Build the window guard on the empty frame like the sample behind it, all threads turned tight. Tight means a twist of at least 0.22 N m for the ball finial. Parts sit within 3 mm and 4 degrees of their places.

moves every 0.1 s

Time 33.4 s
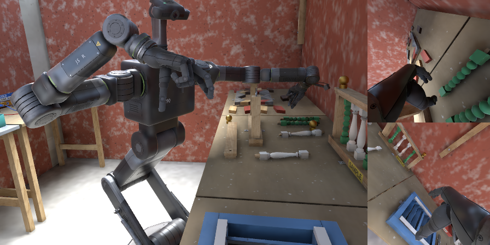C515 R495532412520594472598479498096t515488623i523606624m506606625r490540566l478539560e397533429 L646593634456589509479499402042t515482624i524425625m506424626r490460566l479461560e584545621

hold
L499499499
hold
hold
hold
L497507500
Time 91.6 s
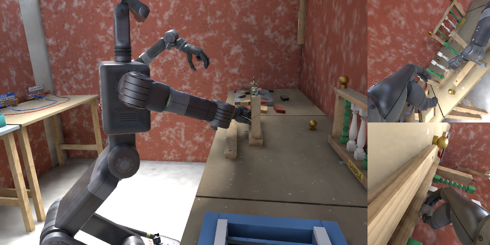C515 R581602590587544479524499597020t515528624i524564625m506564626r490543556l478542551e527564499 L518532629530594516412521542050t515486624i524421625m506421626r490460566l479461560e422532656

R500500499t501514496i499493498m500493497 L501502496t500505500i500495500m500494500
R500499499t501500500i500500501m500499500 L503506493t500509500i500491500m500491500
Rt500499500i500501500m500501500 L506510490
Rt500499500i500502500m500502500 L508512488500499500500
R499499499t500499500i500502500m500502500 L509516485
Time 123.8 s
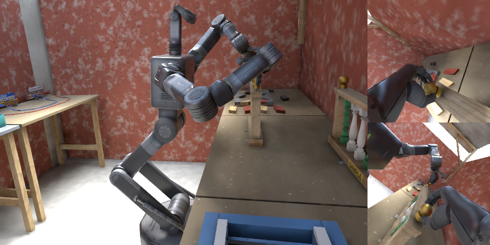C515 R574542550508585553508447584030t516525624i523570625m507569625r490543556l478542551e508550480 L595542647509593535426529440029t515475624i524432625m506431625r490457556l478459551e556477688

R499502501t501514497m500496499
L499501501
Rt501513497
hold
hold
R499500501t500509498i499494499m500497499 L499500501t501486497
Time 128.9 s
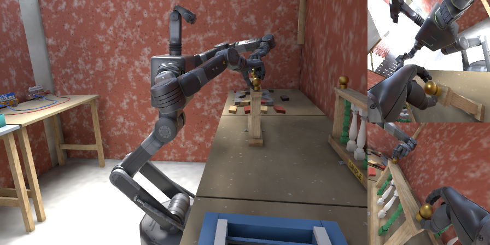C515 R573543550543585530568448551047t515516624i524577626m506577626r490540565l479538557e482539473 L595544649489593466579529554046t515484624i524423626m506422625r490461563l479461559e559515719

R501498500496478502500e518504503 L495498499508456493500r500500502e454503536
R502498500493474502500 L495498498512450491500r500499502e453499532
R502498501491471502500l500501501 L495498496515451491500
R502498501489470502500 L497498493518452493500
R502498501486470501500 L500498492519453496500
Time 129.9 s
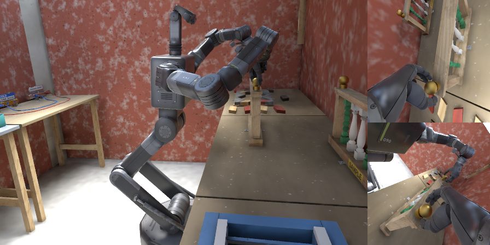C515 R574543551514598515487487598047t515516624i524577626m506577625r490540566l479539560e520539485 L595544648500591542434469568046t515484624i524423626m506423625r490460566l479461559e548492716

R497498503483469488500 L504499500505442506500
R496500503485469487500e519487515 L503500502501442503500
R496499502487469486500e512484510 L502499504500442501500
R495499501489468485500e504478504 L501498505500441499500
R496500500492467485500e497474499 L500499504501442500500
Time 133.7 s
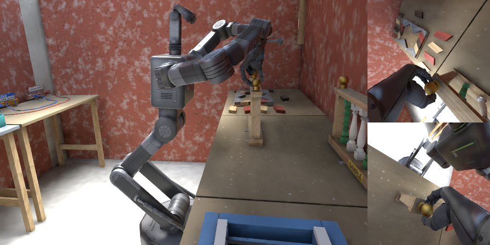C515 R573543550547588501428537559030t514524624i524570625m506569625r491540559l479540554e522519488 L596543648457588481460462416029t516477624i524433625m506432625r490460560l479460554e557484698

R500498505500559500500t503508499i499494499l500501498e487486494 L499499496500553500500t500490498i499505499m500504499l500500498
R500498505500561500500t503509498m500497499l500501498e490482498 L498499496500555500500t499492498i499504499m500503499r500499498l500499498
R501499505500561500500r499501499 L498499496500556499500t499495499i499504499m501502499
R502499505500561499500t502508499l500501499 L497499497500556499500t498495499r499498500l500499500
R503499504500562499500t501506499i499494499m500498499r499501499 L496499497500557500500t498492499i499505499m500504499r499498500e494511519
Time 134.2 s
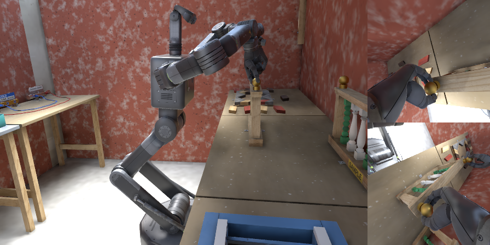C515 R573543551528588462505538592031t515524624i524570626m506569625r490541557l478541551e519511488 L596543648457588520411462475031t516477624i524432626m506431625r491459557l479459552e556487703

R503499504500561500500t502508499r500501499 L495499498500556500500t498489498i499506498m500505498r499498499l500499500e492512521
R504499502501562500500t502509498 L495499498499556500500t499488497i499507498m500506498e491515524
R504498501501560500500r500501500 L495499499499555500500t499489498e492518524
R504498501500560499500 L494499500499555500500l500500499e492521524
R504499500499562500500 L494499501499556500500t499488497i499508498r500500499e491523525
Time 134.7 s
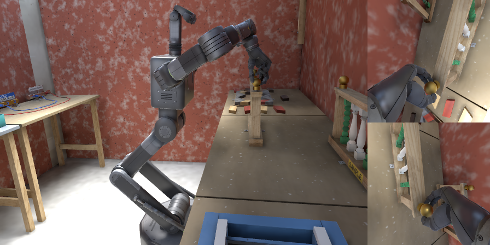C515 R574543551481588457583538541031t514523624i524569626m506568625r490543556l478542551e524500496 L595543648492588547429462559030t516477624i524432625m506431625r490457557l478458552e553495714

R503498499500562500500 L494500502499556500500e492523522
R502498498500561500500e505476522 L495499503500555500500e493522519
R501499497500560500500t504512498e499469524 L495499504500555500500t499489498e495521515
R501498497499561500500e496469525 L496499504499556500500e497519513
R500498497500562500500e496474522 L497499505499556500500e499517508
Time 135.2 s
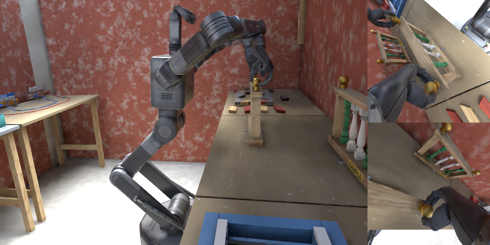C515 R574544551453588500570537439031t514523624i524569626m506569625r490543556l478542551e526488507 L595543648537588529517462591030t515476624i525432625m506430625r490457556l478458551e551505723

R499498497500562500500t505510498 L498499505500556501500e503512503
R499498496501561500500 L499499505500555501500
R498499497501559501500t505508498e499496503 L499499505500553501500
R498499497500555501500 L500499505500548500500t501491498i498507499
R498498498500545501500 L500499503500539500500i498506499
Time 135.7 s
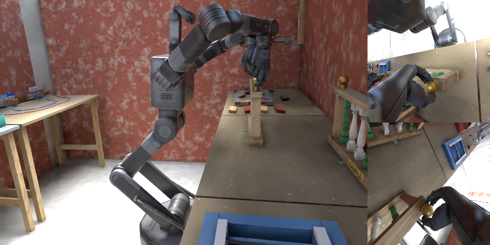C515 R574543550473588538492537408031t514524624i524570626m506569625r490543556l478542551e525483510 L594543649547588491580462547030t514476624i524432625m506430625r490457556l478458551e554510722

R498499499501533500500t505511498i498492498m500496499 L500499502500528500500t501492498m500505498
R499499500501519500500t505514497i498491498m500494499 L500499501501515500500
Rt504515497 L500499501501506500500t501492499i499505499
Rt502514497m500494498 Lt501490498i499506498m500506498
Rt501512497 Lt501489498i499507498m500507498
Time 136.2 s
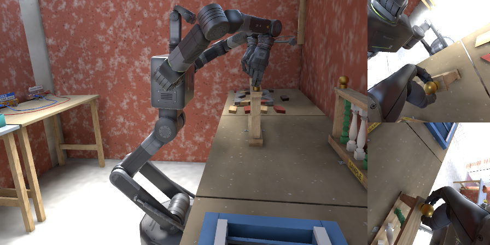C515 R574544550490588546456537418030t517525624i523570626m506570625r490543556l478542551e524483509 L595544649541588476591462517030t515476624i524432626m506430625r490457556l478458551e556511720

Rt501510498i499493498m500495498
Rt501506499i500496499m500497499 L499499500t500494499i499504499m500504499
R499498500t500501500i500499500m500499500 Lt500499500i500501500m500501500
Rt500499500i500501500m500501500 Lt500501500i500499500m500499500
Rt500499500i500501500m500501500 Lt500502500i500498500m500498500
Rt500498500i499502500m500502500 Lt500502500i500498500m500498500
Rt500497500i499502500m500502500 Lt500503500i500497500m500497500
Rt500493500i500507500m500506500r500498502l500499501 Lt500505500i500493500m500494500r500502502l500501501
Rt499494500i500505500r500499504l500499503 Lm501495500r500502506l501502505
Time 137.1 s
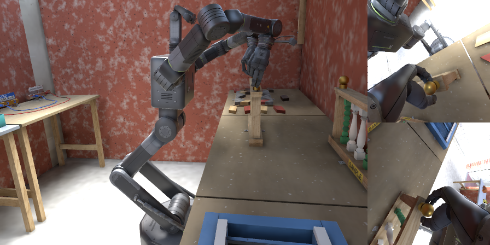C515 R574543550490588546456538418040t516520624i523575626m506574626r490542557l478542551e524483509 L595544649541588476591462517040t515481624i524427625m506425626r490458556l478459551e556511720

Rm500503500l500499503 Lr500500505l500501504
Rr500499507l501498506 Lr500500503l501501503
R499499500500495500500 L499498499500496500500r500500502l500500502
R500499500500484500500l500500503e502499504 L498499499500487500500r500500502e495497503
R501500501500470500500i500499500r500500502l500500502 L498499498500475500500r500500502l500500502
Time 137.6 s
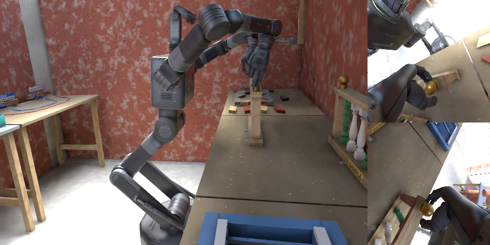C515 R574543550485588545464538415047t516516624i523578626m506578626r490540565l479539558e524483510 L595544649542588479590463524046t515484624i524423625m506422626r490459562l478460556e555511721

R501500502500456500500 L498499496500463500500r500500502
R502499503500447500500e505503502 L498499495500454500500r500500502l501500502e490495506
R502499503500442500500 L499499495500449500500e490492505
R501499504500438500500 L499498495500445500500r500501501e492489502
R499500504501438500500 L500499495500445500500r500501501l500500501e496488498
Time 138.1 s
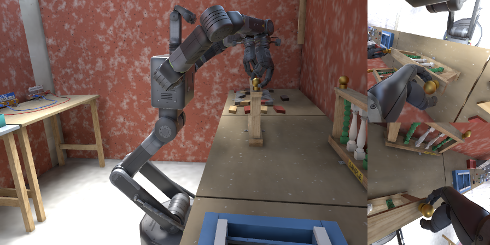C515 R574543551455588515546538420046t516516624i523577626m506578626r490540566l478539559e526485510 L595544649544588516545462581046t515484624i524423625m506422626r490459565l479460559e551508723

R499499504501439499500 L501499495500445500500e499485494
R498500503501439499500 L502499495500444499500e502483490
R496499503500439500500 L502498496499445499500e503481487
R495499503500439500500 L503498497499445500500e505479484
R494499503500438500500 L503499498500444500500
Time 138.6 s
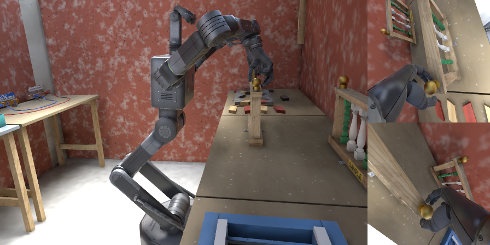C515 R574543552465588468593538502046t516516624i523577626m506578626r490540566l478539559e522490502 L595544648512588545460463583046t515484624i524423625m506422626r490460566l478460559e552499718

R494499502501437500500e488520474 L503499499500444500500e507477477
R494500500500438500500e487521475 L504499500500444500500
R494499499500438500500e488524476 L503498501500444500500
R494499498500438500500e491526479 L503499502500444500500
R494499497501438500500e493526482 L502499503500444499500
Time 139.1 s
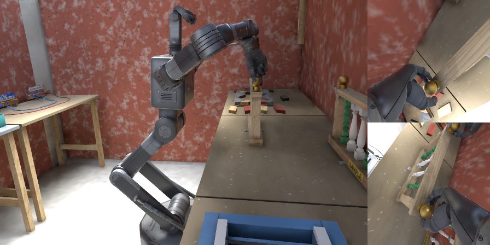C515 R573544551512588454541538583046t516516624i523577626m506578626r490540566l478539559e516501490 L596544648468588535408462513046t515484624i524423625m506422626r490460566l478460559e555489706

R495499497501438500500e496524486 L502499504500444499500
R495499496500438500500e502522492 L501499504500445500500
R497500495500438500500e507520497 L500500505500445500500
R498499495500437500500e510515501 L499499505501445500500
R499500496500439500500 L498499505500447500500
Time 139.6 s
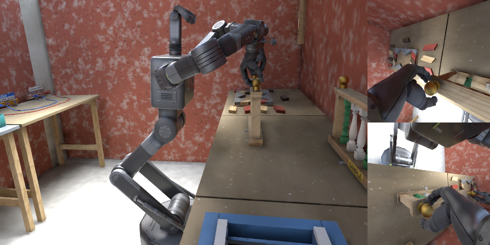C515 R573544551546588490445537575046t516516624i523577626m506578626r490540566l478539559e517512486 L596544648453588494438462431046t515484624i524423625m506422626r490460566l478460559e557484699

R500499497500444499500 L498498504500453500500
R500499497499453500500 L497499504500461500500
R500499498499465500500e513503509 L497499503500471500500
R500499499500478500500 L498499502500482500500
R499499499500490500500
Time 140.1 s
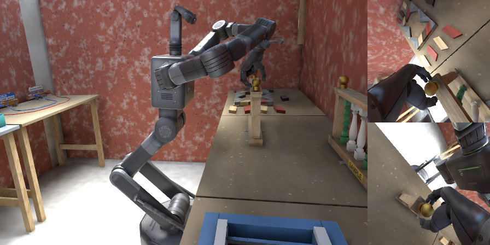C515 R573544550541588523409537519046t516516624i523577626m506578626r490540566l478539559e524515490 L596544649465588468489462408046t515484624i524423625m506422626r490460566l478460559e556484699

hold
R499499500 L499499500500500500500
L499499500
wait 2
Rt499505500i501493500m500495500 Lt500495500i500505500m500505500
hold
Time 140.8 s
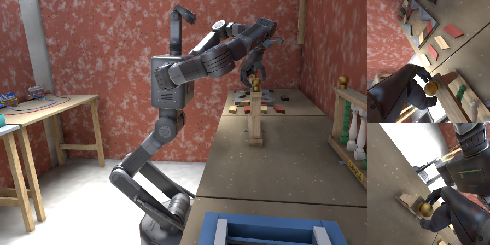C515 R573543550540588524409537517046t516516624i523577626m506577626r490540566l478539559e524515490 L596544649466588467491462408046t515483624i524423625m506422626r490460566l478460559e557484699

Rt500505500i500493499m500494500 Lt500495500i500505500m500506500
Rt500504500m500495500 Lt500499500i500505500m500506500
Rt500504500 Lt501491498i499504499m500504498r500500499l501500499
Rt500504499i499496499m500498499 Lt502475493i498511497m499510496r500500497l501500498
Rt501513497i499491498m500494497r500500497l501500498 Lt503465488i498515495m499514494l501500497
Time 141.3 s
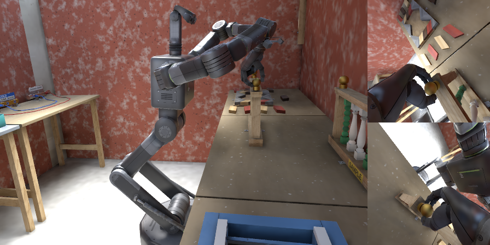C515 R573544550540588524409537517033t515523624i524570625m506570626r490540566l478539559e524515490 L596544649466588467491462408031t515477624i523432625m506431624r490460565l479460558e557484699

Rt502520494i499488497m500491496 Lt503467489r500500497
R499498501500505500500t502518495m500492497r500500497l501500497 L499499501500504500500t504467488i499516495m500515494r500500497l500500498e499497498
R498498502500516500500i498488498m500491498r500500497 L500499501500513500500t503469489i499515496m500514495r500500497l500500498
R497498503500529499500r500500497l501500497 L501499500500525500500t502473492i499513497m500512496r500500497l500499498
R497498504500542499500t501515497i498489498m500492498r500500497e484491491 L501499499500537500500t502477494i498510498m500509498r500499497l501499498
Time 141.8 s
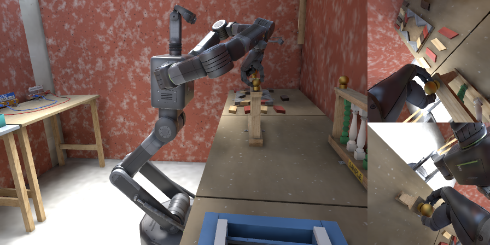C515 R573544550545588515414537536030t515524624i524568626m506568625r490540561l479539556e522515489 L596544648460588474475462411029t515476624i524432625m506432624r490460560l479460555e557484698

R498498505500552500500t501513497i499492498m500494498r500500497l500500498 L501499497500546499500t501481495i498508498m500507498l500499498
R499499506500557500500t501510498i499493498m500496499l500500498 L500499497500551499500t501486497i499506499m500505499r500499498l500499498e499503504
R500499506500560500500t501508499i499494499m500497499r500501497 L500500496500555500500t500490498i500504499m500504499r500499498l500500498
R501498506500561500500t501506499i499496499m500498499l500501499e491482501 L499500496500556500500t499492498m500503499l500499498e496505511
R502498505500561500500t501506499m500499499e495477506 L498500496499555500500t499491498r500499499e495507516
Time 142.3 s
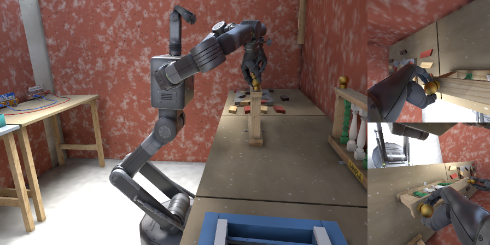C515 R573544551537588471482538591031t515523624i524568626m506568625r490541557l479539553e516508487 L596544648455588515415462463031t516477624i524432625m506431625r490459557l478459551e557486701

R503499505500561500500t501505499i499497499m500499500r499502500l500501500e499475510 L496499497499555500500t500488498i499505499m500504499r499499499e494510519
R503499504500561500500r499501501e503475514 L495499497500555500500t500483496i499507498m500506498r499498499e494513521
R504498503500560499500t501508499i499496499m500498500e507475518 L495500498500555500500t500482496i499508498m499507498e493515522
R504498502500562499500t502511498i499495499m500497499l500501500e509475522 L495500499500556500500t500483496e492518524
R504498501500562500500t502512498i499494499r500501499l500501499e510476524 L494499500499556500500e492521525
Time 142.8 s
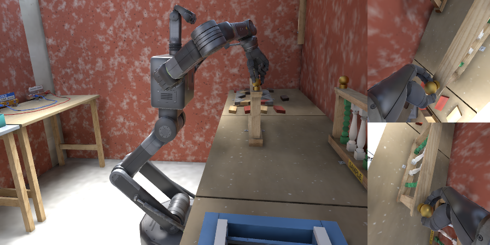C515 R574544551498588453564538567032t514522624i524568625m506568625r490542558l479540553e518496494 L595544648482588544417462542030t515477624i524432625m506431625r490457556l478458551e554492711

R504499500500561500500t502511498r500501498e511478525 L494499501500555500500t500484496e492522524
R504498499500561500500t503510498i499495499e511480526 L494500501500555500500e492522521
R503498498500561500500t503508498i499496499m500498499e511484525 L494500502500555500500e493522518
R502498497500562500500t503507499i499497499m500499500 L495499503500556501500t500485496e495522516
R501498497499562500500t503506499r500500501 L496499504500556501500t500486497m501507498e497519512
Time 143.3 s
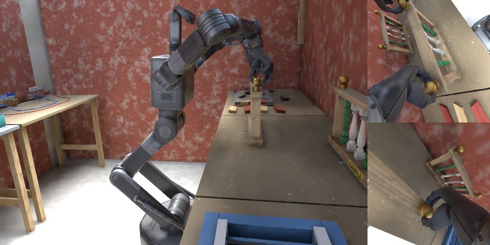C515 R574544551456588485587538467031t514522624i524568626m506569625r490543556l478541552e523487506 L595544648530588537497463593030t515476624i524432625m505431625r489457556l478458551e551503721

R500499496499560501500t503509498i499496499m500497499 L496499504500555500500i499507499e500517508
R499499495500561501500t503511498i500495499m500496499r500501500 L497500505500556500500e502514505
R497499495500561501500t502510498 L498500505500556500500e506511500
R496498495500560500500m500495499r500500499 L498500505501554500500t500489497i499506498m500505498e508507497
R495499496500557500500i499495499m500494498r500500499 L499500505501551500500t500490498e511505493
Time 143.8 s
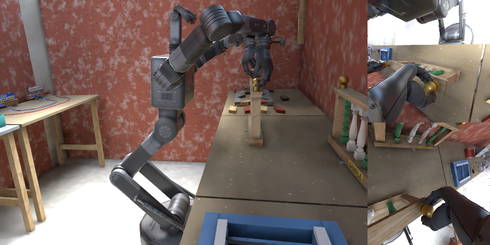C515 R574544550464588531514537408030t516524624i524568626m506570626r490543557l478541552e526484511 L594544649547588496574463556030t515476624i524432625m506431625r489457556l478458551e552510723

R495499498500550500500l500500499 L500499504501544500500t500491498i499504499e511502492
R495499499500539501500t500510498i499494498m500493498 L500499503500534500500t500488498i499505499m500506498e510501492
R496498500500525501500 L499499502500522499500t501484496i499507498m500508497
R497499501500512500500 Li499508498
Rt500511498i498493499m500492498 L498499501501503500500t501483496i499509498m500509497
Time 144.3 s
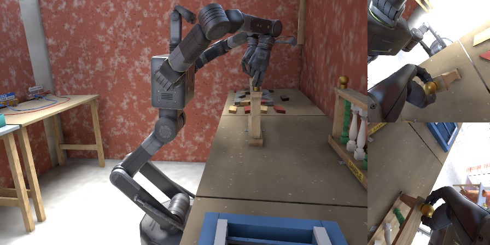C515 R574544550487588545460537416030t516525624i525568625m506570625r490543556l478541551e524483510 L595544649539588473592463512030t515476624i524432625m506431625r489457556l478458551e556511720

Rt500512497i498492498
L499499500
Rt500510498i499494499m499494498 Lt501486497i499506499m500506498
Rt500504499i500498499m500498499 Lt500495499i499502499m500502499
Rt500499500i500501500m500501500 Lt500501500i500499500m500499500
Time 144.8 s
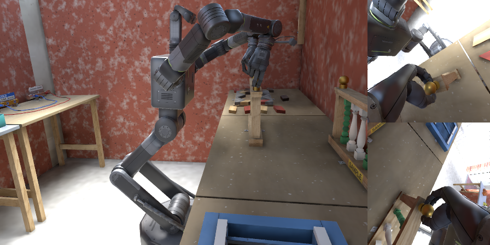C515 R574544550488588545459537417031t517524624i525569625m506571625r490543556l478541551e523483510 L595544649539588474592463511031t514477624i524432625m506431625r489457556l478458551e556511720

Rt500498500i500501500 Lt500501500i500499500m500499500
Rt500498500i499501500m500501500 Lt500502500i500498500m500498500
Rt500497500i499502500m500502500 Lt500502500i500498500m500498500
Rt499495500i499505500m500505500r500500501l500500501 Lt500505500i500494500m500495500r500501501l500500501
R499499500t499495501i499508500m500506500r500498503l501499503 Li500493500m500494500r500502504l500502504
Rm500503500r500497504l501497504 Lt501503500r500501503l500501503
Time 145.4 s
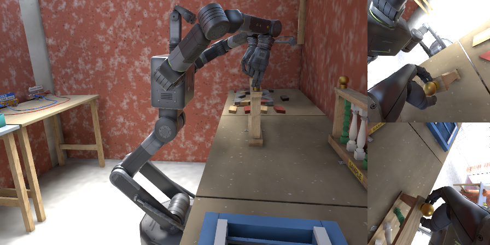C515 R574544551488588545460537416043t516519624i524576626m506577626r490542557l478541552e524483510 L595544649539588474592463511042t514483624i524425625m506425625r490458557l478459552e556511720

Rt499498500i500502500r500498507l501498505 Lm501498500r500501506l500501504
R499499499501499500500 L498498499500499500500l500500503
R500499500501490500500r500500504l501500503 L498498499500491500500r500500504l501502504
R501499500500478500500r500500502 L498499498500480500500r500500502
R501499501500464500500r500500502l500500502e505501505 L498499497500467499500r500500502l501501503
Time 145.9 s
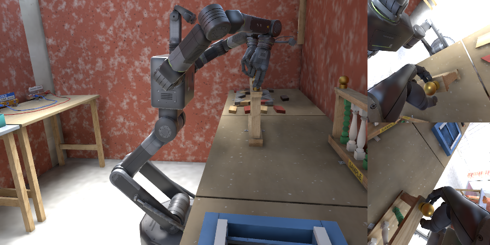C515 R574544550481588544472538412046t515517624i524578626m506578626r490540565l479539558e525483510 L595544649542588479590463523046t515484624i524423625m507423625r490459564l478461558e555511721

R501499503500452500500 L498499496500457499500e488496508
R501499504500444499500 L498499495500450500500r500501501e488493507
R501499504500441499500l500500501 L499499495499446500500r500501501e490491504
R500499503500439500500 L500498494499444500500
R499500504500438500500 L500499494500443500500
